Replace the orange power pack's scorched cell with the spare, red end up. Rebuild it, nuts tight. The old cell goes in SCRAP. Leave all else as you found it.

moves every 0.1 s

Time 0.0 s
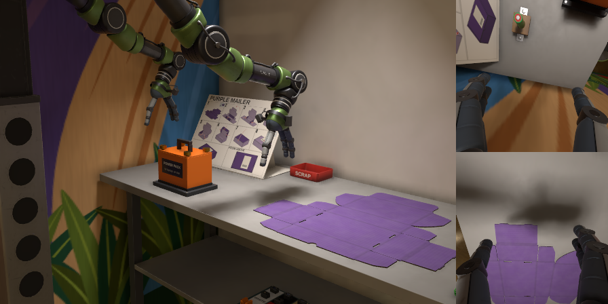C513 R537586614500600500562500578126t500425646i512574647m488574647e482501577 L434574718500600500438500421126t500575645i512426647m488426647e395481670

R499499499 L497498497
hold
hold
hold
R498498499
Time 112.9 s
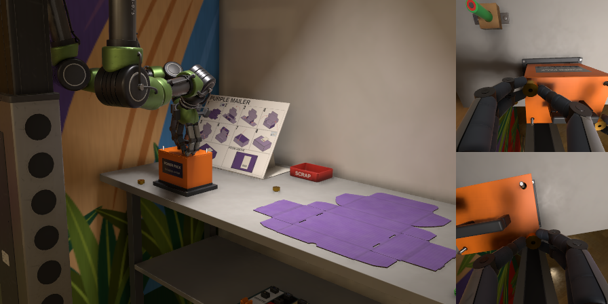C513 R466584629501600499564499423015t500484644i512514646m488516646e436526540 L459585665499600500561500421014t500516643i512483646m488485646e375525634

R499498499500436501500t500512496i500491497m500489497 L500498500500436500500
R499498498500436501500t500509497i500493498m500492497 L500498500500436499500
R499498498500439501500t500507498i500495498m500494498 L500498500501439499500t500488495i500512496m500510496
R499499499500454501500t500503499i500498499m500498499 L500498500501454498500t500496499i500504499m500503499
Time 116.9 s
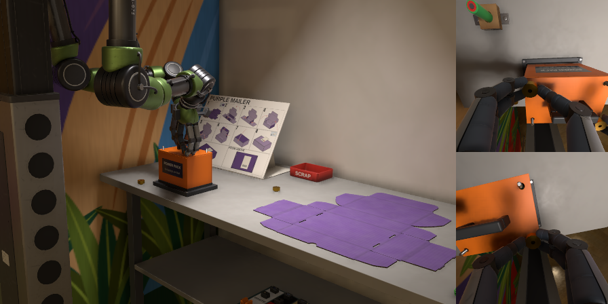C513 R466584629501600499568499426015t500483644i512515646m488516646e435526539 L459584665499600500567501426014t500515643i512484646m488485646e375525634

R499498499501440501500t500512496i500490497m500488496 L500499500500436499500t500484494i500515495
R499499499500440501500t500514495i500489496m500487495 L500499500500435499500m500514495
R499498499500443501500t500515494i500488495m500486495 L500499499500438499500
R498497499500457501500t500514494m500487495 L500497499500454498500
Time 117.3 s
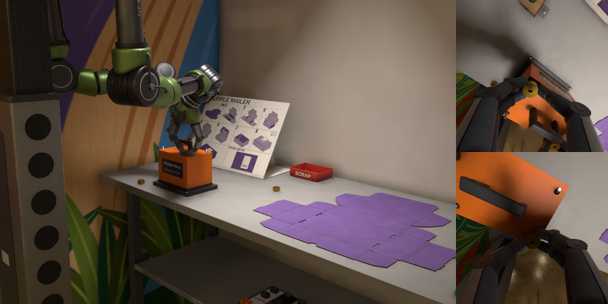C513 R466584628501600501598499481014t500483644i512514646m488515646e440526548 L459584665498600499599501485013t500515644i512485646m488485646e367526628

R499495499500474501500t500513495i500489496 L500495499500473498500
Lt500485494i500513495m500513495
R499497499
Rt500512495i500490496m500488495 Lt500487494i500512495m500512495
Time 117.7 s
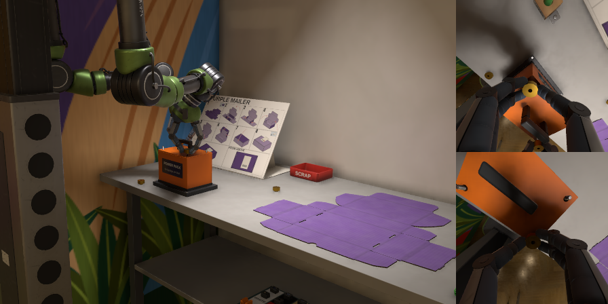C513 R466583628500600500600500496014t500483644i512514646m488515646e442526552 L459583665500600499600500501013t500515644i512485646m488485646e364526627

Lt500487495
Lm500511496
hold
hold
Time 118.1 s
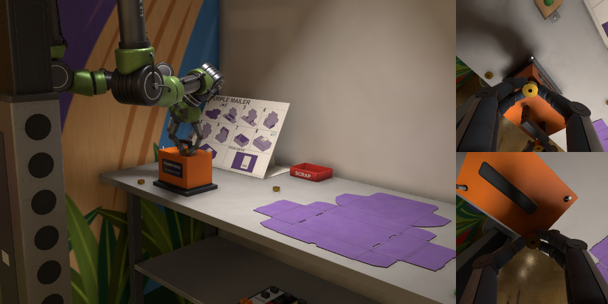C513 R466583628500600500600500496014t500483644i512514646m488515646e442526552 L459583665500600499600500501014t500515644i512485646m488485646e364526627

R500487498506500497500 L499486499500501500500
R502477497512498495500 L498476502500503500500
R517482492515494492500 L496479514500510500500
R533496487514490491500t500514495i500489496m500487495 L494492527501516500500
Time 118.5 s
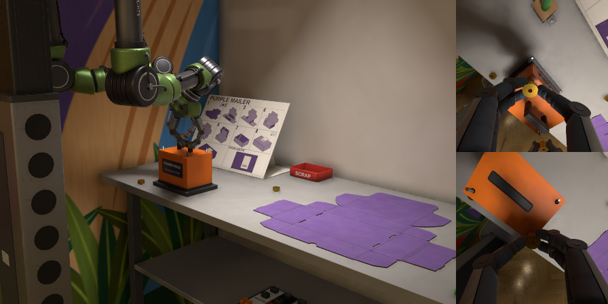C513 R469578628505599512600495499014t500483644i512514646m488515646e440526547 L459578667500600499600500495014t500515644i512485646m488485646e364526627

R546514484510487491500 L493509537500521500500
R553526484505486491500 L493522540500524500500t500488495i500511496
R555533484501485492500 L493533536500525500500
R555535483498485493500 L494540529500525500500
